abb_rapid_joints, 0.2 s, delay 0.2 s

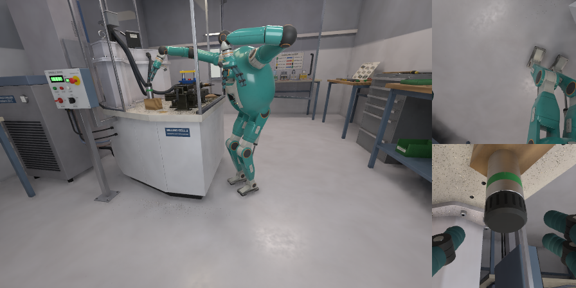R joints 111 73 -87 80 83 -67 -41, 674 -354 1048, 51 -12 -85, 24 97 0, 71, tips 0 -45 145, 12 44 147, -12 43 146. L joints 53 101 -24 125 -71 101 -28, 322 374 1000, -15 7 -99, 28 -95 -11, 126, tips 0 75 145, 12 -74 147, -12 -74 147. Torso joints 446. Base. Camera 852 1298 1067, -38 -85 -37, -91 42 -4
T_ROB_R: MoveAbsJ [111.4,73.1,-87.3,80.3,83.0,-67.1,-41.1], vmax, fine, tool0;
T_ROB_R: g_MoveTo 71.2;
T_ROB_R: Set_thumb [0.0,-44.7,145.3];
T_ROB_R: Set_index [11.5,43.6,146.5];
T_ROB_R: Set_middle [-11.5,43.4,146.4];
T_ROB_L: MoveAbsJ [52.7,101.4,-23.6,124.9,-71.0,100.7,-28.0], vmax, fine, tool0;
T_ROB_L: g_MoveTo 126.1;
T_ROB_L: Set_thumb [0.0,75.1,145.4];
T_ROB_L: Set_index [11.5,-74.1,146.5];
T_ROB_L: Set_middle [-11.5,-74.1,146.5];
Set_torso [446.4];
Set_base [0.0,0.0,0.0];

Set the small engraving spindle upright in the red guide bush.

T_ROB_R: MoveAbsJ [108.1,69.8,-87.4,75.4,82.1,-63.7,-42.4], vmax, fine, tool0;
T_ROB_R: g_MoveTo 71.5;
T_ROB_R: Set_index [11.5,44.0,146.5];
T_ROB_R: Set_middle [-11.5,43.8,146.4];
T_ROB_L: MoveAbsJ [52.8,101.3,-23.6,124.8,-71.1,100.8,-27.9], vmax, fine, tool0;
